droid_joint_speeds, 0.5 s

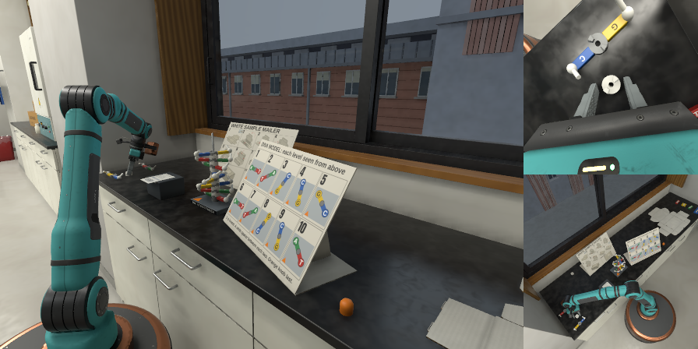R joints -58 20 90 21 77 68, 400 683 822, -35 10 -93, 28 96 0, 46. Base. Camera 55 -887 1231, 58 76 -28, 79 -61 -1

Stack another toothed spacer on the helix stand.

[0.00, 0.00, 0.00, -0.01, -0.01, 0.00, 0.81, 0.000, 0.000, 0.000]
